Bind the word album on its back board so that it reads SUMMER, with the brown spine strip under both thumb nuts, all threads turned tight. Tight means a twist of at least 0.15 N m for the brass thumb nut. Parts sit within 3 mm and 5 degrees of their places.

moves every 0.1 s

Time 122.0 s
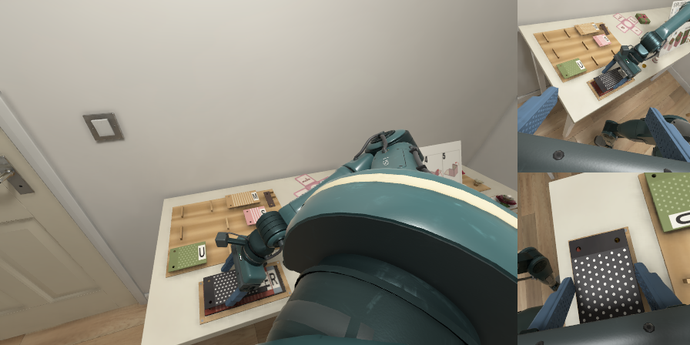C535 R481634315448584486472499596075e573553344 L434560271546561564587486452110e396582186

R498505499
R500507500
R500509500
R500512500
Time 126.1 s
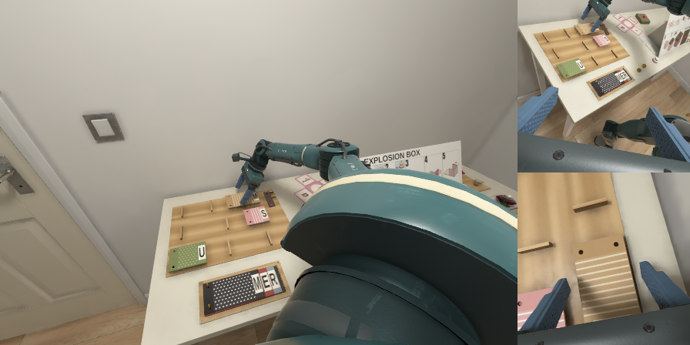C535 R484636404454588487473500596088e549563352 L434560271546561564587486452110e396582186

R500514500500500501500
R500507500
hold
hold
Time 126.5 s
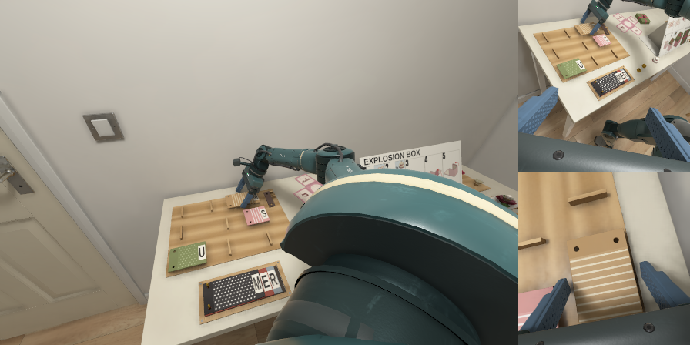C535 R484640403453587487473500596088e547565351 L434560271546561564587486452110e396582186

R500500500500500500481
hold
hold
hold
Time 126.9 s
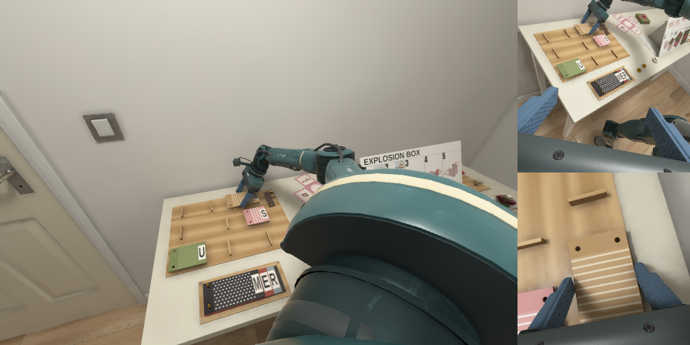C535 R484640403453587487473500596076e547565351 L434560271546561564587486452110e396582186

R500499500
R500493500
R500486498
R501480490500500499490
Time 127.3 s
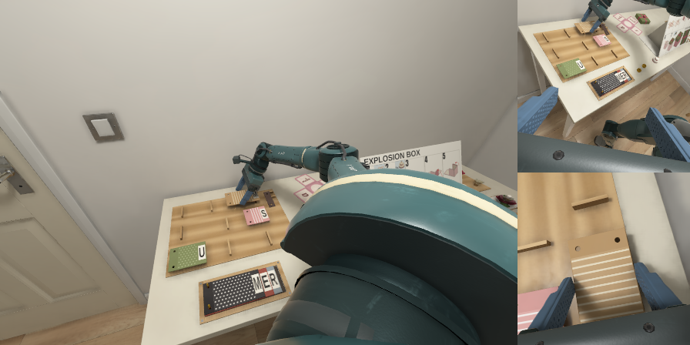C535 R484637403453587487473500596075e549564351 L434560271546561564587486452110e396582186

R501480480
R502487465
R502496453
R502500446
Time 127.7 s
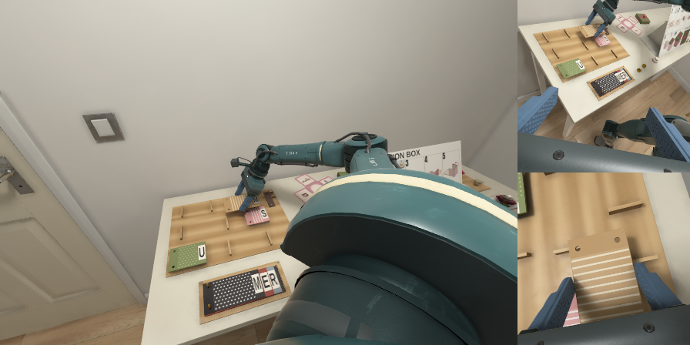C535 R485632387454588488473499596075e562557349 L434560271546561564587486452110e396582186

R501500444
R501500444
R502500444
R502500445
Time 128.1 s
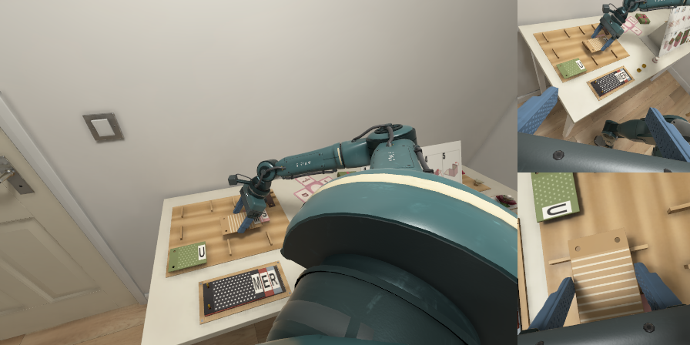C535 R485632363453588487473499596075e572550345 L434560271546561564587486452110e396582186

R502500445
R502501445500500499500
R502501445
R501501447
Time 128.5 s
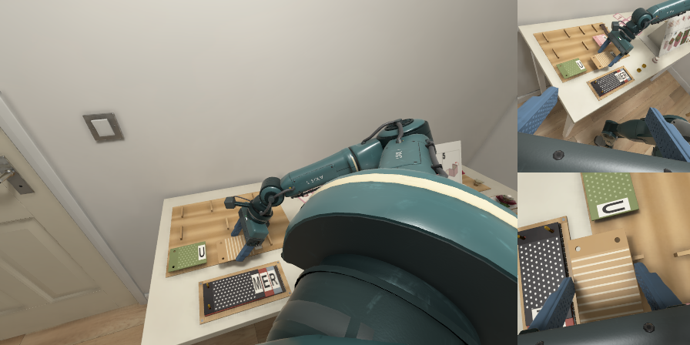C535 R486632339454588487473499596075e576546343 L434560271546561564587486452110e396582186

R501501450
R501503453
R501505457500500500500
R501505468
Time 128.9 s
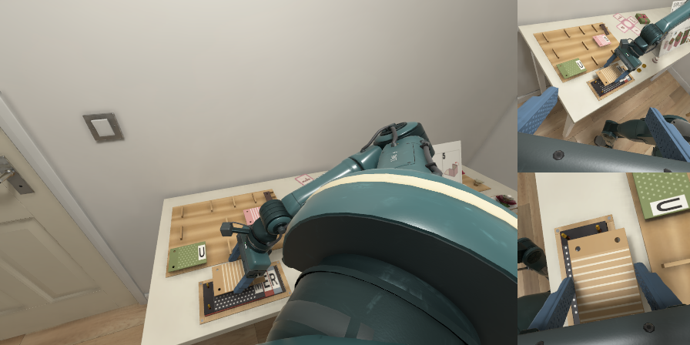C535 R486633320454588487472500596075e576548343 L434560271546561564587486452110e396582186

R500503480
R500501491
hold
hold
hold
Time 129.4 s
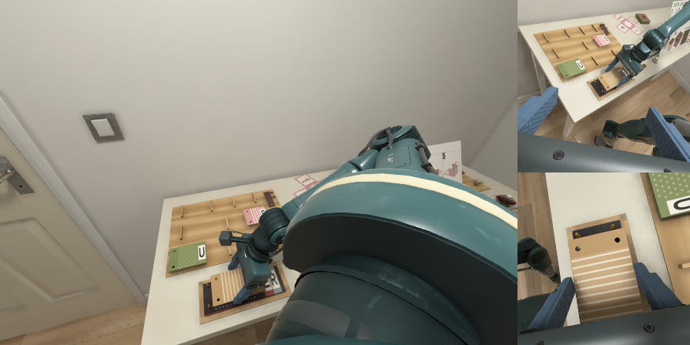C535 R486634316454588487472500596075e575550343 L434560271546561564587486452110e396582186

R494500498
R488501496
R486501496
R488501496
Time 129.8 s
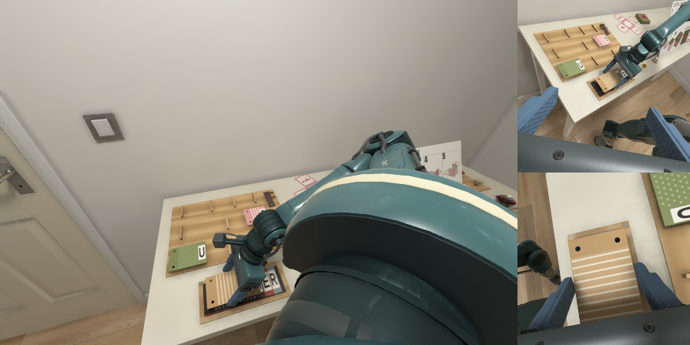C535 R482634315454588487472500596075e572554345 L434560271546561564587486452110e396582186

R493502498
R498504499e496502502
R500507500e497499503
R500508500e497502501
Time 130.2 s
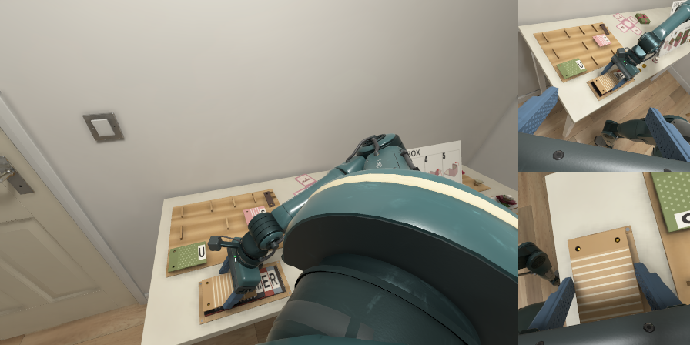C535 R480636314454588487472500596075e569556346 L434560271546561564587486452110e396582186

R500510500
R500512500
R500509500
hold
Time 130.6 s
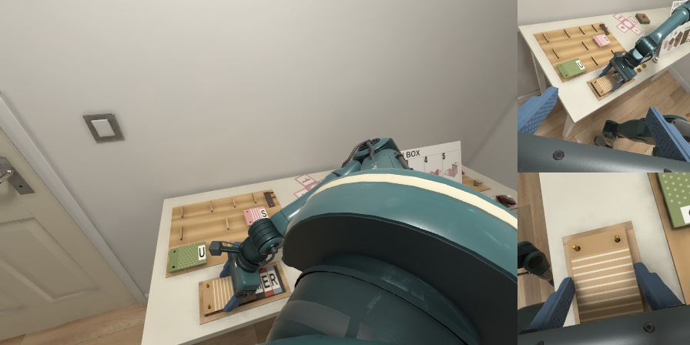C535 R480640314454588487472500596075e568558346 L434560271546561564587486452110e396582186

hold
R501500500499500500513
hold
R500501501500500500500
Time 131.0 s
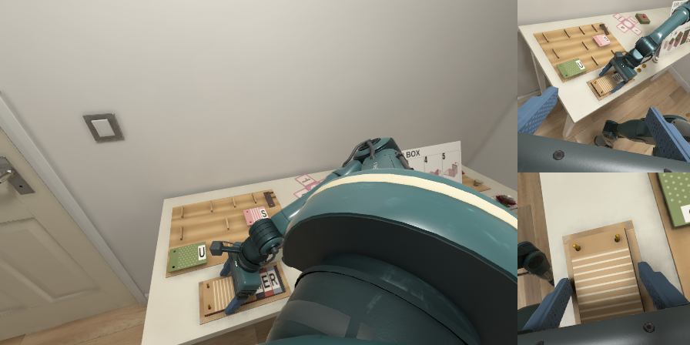C535 R481640314454587486472500596088e569558346 L434560271546561564587486452110e396582186

hold
R500499500
R500493500
R498486501
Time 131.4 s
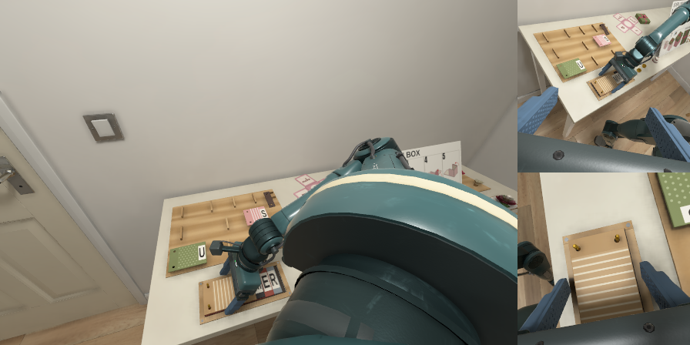C535 R480639314453587486472500596088e569557346 L434560271546561564587486452110e396582185

R491481506
R482479513500500501500
R471485522499500502500
R462494529499500503500
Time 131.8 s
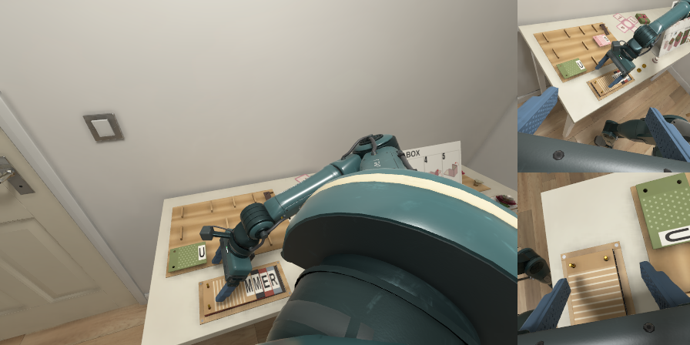C535 R475632318453587486472500596088e567557347 L434560271546561564587486452110e396582186

R458499532499500503500
R458500532499500503500
R460500531e470510508
R464501528
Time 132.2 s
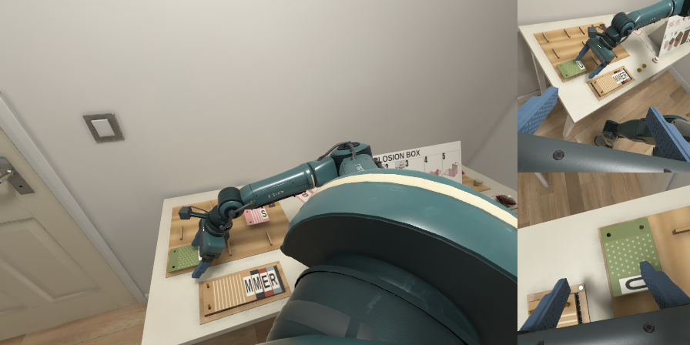C535 R455632333449585485472501596088e555563350 L434560271546561564587486452110e396582186

R473501521
R484501512
R493500506
hold
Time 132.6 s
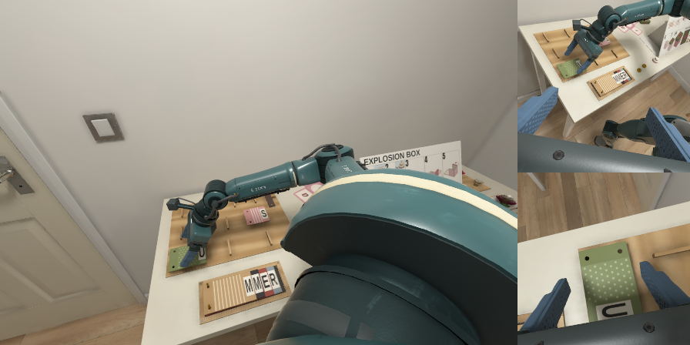C535 R447632340449585485472500596088e547565351 L434560271546561564587486452110e396582186

hold
hold
hold
R500506500
R499512500500500501500
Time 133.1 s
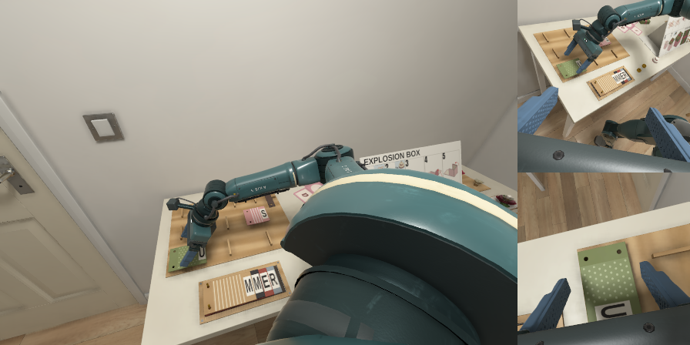C535 R447633340449585486472500596088e547565351 L434560271546561564587486452110e396582186

R499517500
R499518501
R500513500500501500500
R500506500
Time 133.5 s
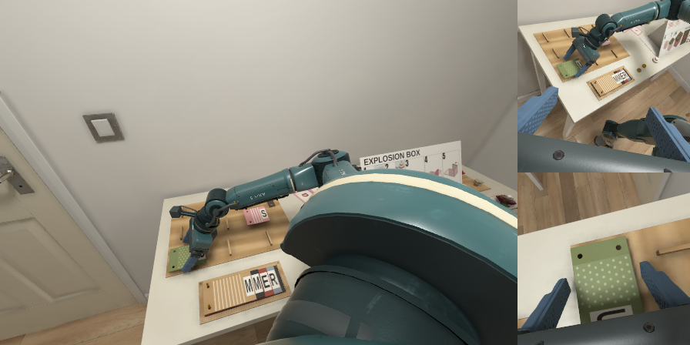C535 R447640340448584486473500596088e546568351 L434560271546561564587486452110e396582186

hold
hold
R500500500500500500481
hold
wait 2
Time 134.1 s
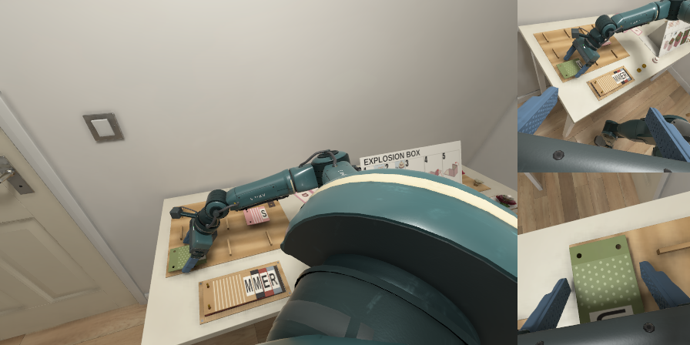C535 R447640340448584486473500596083e546568351 L434560271546561564587486452110e396582186

hold
hold
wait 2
R500499500
R500494500500500500490
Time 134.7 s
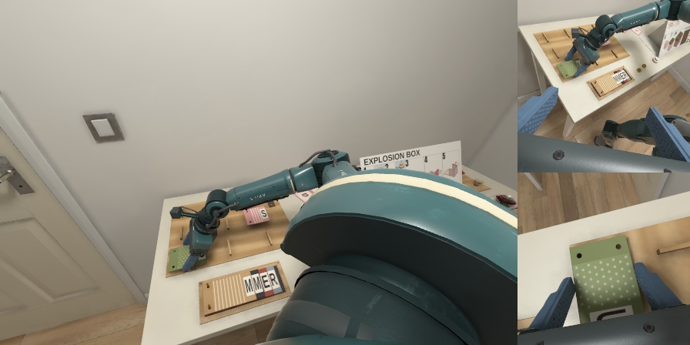C535 R447640340448584486473500596075e546568351 L434560271546561564587486452110e396582186

R501488499
R506483496
R513481492
R524486485
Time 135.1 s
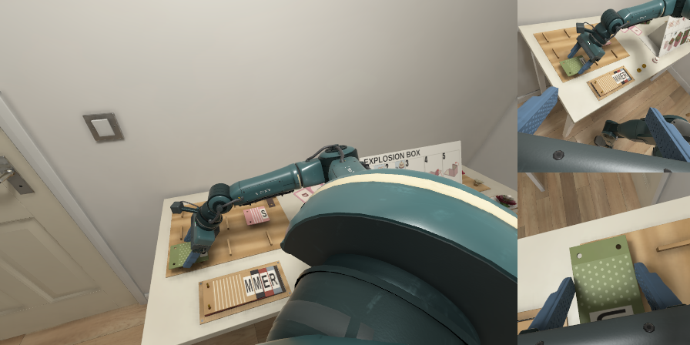C535 R451632337448584486473499596075e550565351 L434560271546561564587486452110e396582186

R533494478500499500500
R539500474
R541501473
R540502474
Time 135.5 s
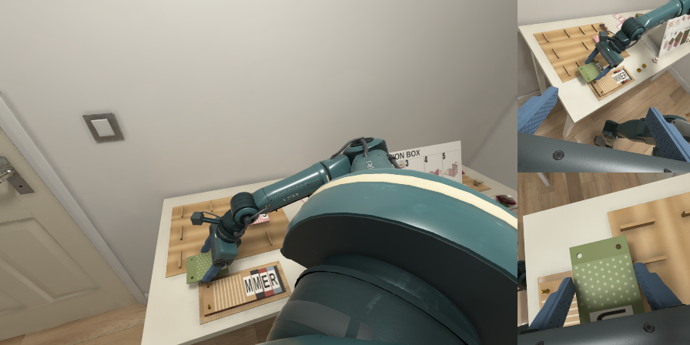C535 R467632326448584486473499596075e563559348 L434560271546561564587486452110e396582186

R538503475500499499500
R534504476
R530504479
R523504485
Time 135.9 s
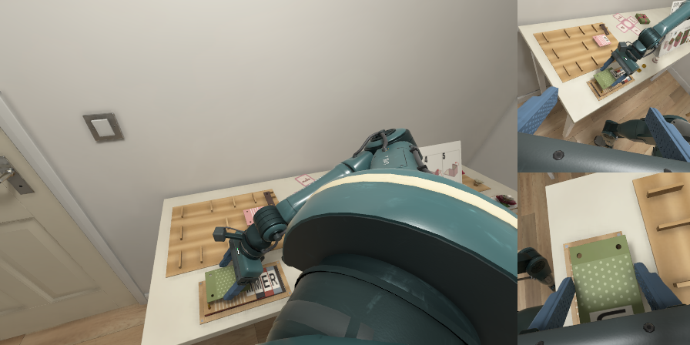C535 R482633317449585485472499596075e573552344 L434560271546561564587486452110e396582186

R515503491
R507502495
hold
hold
hold
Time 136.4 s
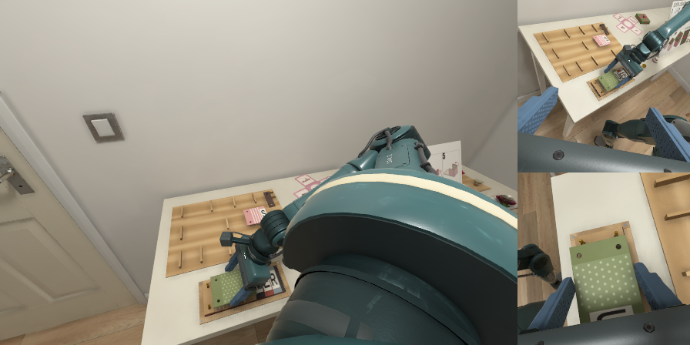C535 R484634315449585485472500596075e575550343 L434560271546561564587486452110e396582186

R493500499500501500500
R488500498
R486500497500501500500
R488501497
